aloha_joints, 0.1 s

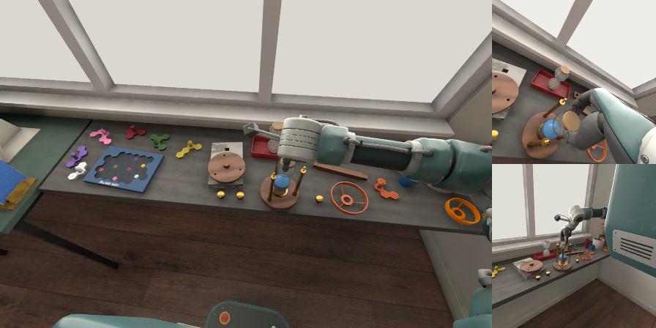R joints 82 36 -94 119 43 -89 96, 511 -43 189, 1 1 -100, 98 -19 1, 36, tips 15 21 125, 24 71 126, 7 71 126, -10 42 56, -22 42 51. Torso joints 711. Base. Camera 127 10 664, 59 11 -80, 18 -98 0
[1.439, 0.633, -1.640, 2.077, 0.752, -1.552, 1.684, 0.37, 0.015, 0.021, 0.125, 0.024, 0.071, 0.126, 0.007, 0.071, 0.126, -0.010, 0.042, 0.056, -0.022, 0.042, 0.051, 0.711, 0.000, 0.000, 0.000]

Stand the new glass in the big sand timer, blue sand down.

[1.418, 0.633, -1.650, 2.071, 0.725, -1.541, 1.691, 0.22, 0.016, 0.033, 0.122, 0.023, 0.066, 0.125, 0.006, 0.064, 0.123, -0.011, 0.042, 0.056, -0.021, 0.042, 0.051, 0.711, 0.000, 0.000, 0.000]
